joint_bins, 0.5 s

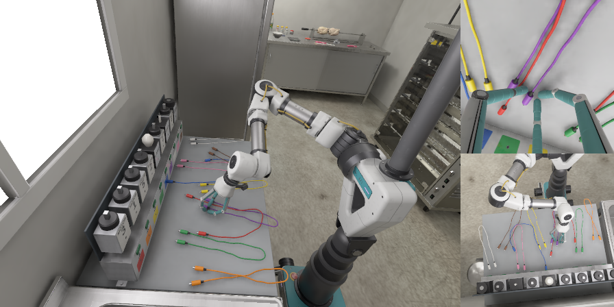R joints 112 36 -117 130 67 -74 20, 566 -83 13, 37 -6 -93, 20 98 2, 18, tips 0 -27 200, 7 4 198, -9 5 199. Torso joints 274. Base. Camera 533 520 781, -4 -79 -61, -100 -2 9

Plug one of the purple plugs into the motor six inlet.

128 128 128 127 128 128 127 12 128 134 128 124 126 127 133 126 128 128 128 128 128
